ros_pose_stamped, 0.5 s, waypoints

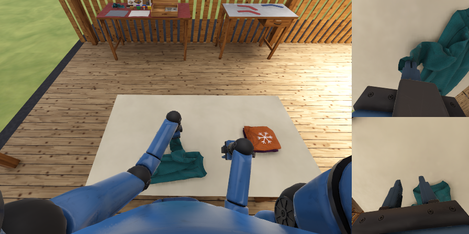R 386 -298 143, 26 1 -96, -96 13 -26, 40. L 516 -16 108, 2 -1 -100, -98 -20 -2, 2. Base. Head -3 54. Camera 103 -4 911, 58 -3 -81, -5 -100 0
right_pose: {position: {x: 0.3862, y: -0.2980, z: 0.1428}, orientation: {x: -0.655, y: 0.744, z: -0.084, w: 0.103}}
right_gripper: {position: 0.0404}
left_pose: {position: {x: 0.5156, y: -0.0162, z: 0.1082}, orientation: {x: -0.776, y: 0.631, z: -0.012, w: 0.004}}
left_gripper: {position: 0.0021}
base: {forward: 0.0000, left: 0.0000, turn_left: 0.000}
head: {pan: -0.051, tilt: 0.951}

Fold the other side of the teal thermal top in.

right_pose: {position: {x: 0.3860, y: -0.2979, z: 0.1429}, orientation: {x: -0.654, y: 0.745, z: -0.084, w: 0.103}}
left_pose: {position: {x: 0.4611, y: -0.0020, z: 0.1735}, orientation: {x: -0.852, y: 0.522, z: -0.032, w: 0.016}}
left_gripper: {position: 0.0014}
base: {forward: 0.0000, left: -0.0001, turn_left: 0.000}
